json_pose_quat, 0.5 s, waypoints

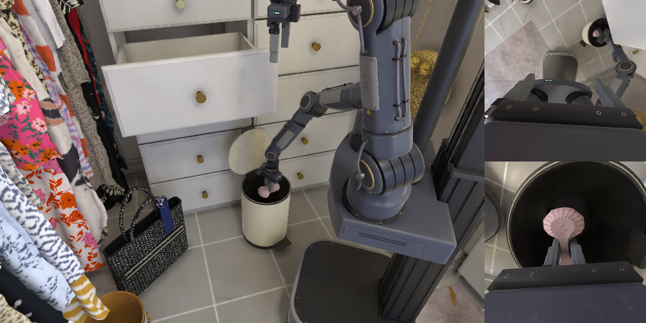R 466 -365 374, 5 6 -100, 89 -45 2, 18. L 373 -45 1196, 0 0 -100, 0 -100 0, 110. Camera 180 801 1493, 27 -74 -62, -94 -33 -2
{"right": {"position": [0.466, -0.365, 0.374], "rotation": [0.013, -0.851, -0.523, -0.039], "gripper": 0.018}, "left": {"position": [0.373, -0.045, 1.196], "rotation": [0.001, -1.000, 0.000, 0.001], "gripper": 0.110}}

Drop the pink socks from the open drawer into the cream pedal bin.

{"right": {"position": [0.468, -0.365, 0.363], "rotation": [0.014, -0.852, -0.521, -0.040], "gripper": 0.014}, "left": {"rotation": [0.000, -1.000, 0.000, 0.000]}}
